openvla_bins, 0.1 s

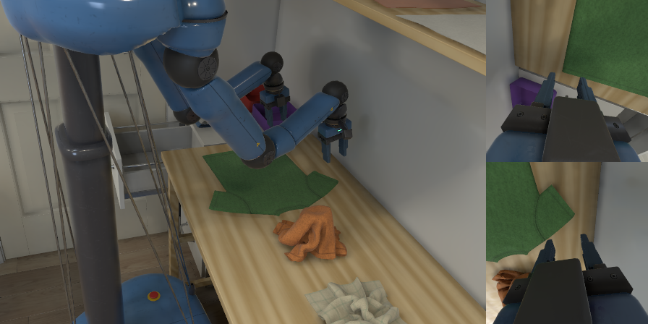R 295 -24 1517, 11 79 60, 89 -34 29, 52. L 122 -151 1697, 11 80 60, -89 34 -29, 45. Base. Camera 1665, 7 -85 -52

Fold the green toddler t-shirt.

128 128 128 128 128 128 140 128 128 128 128 128 128 122 136 127 128
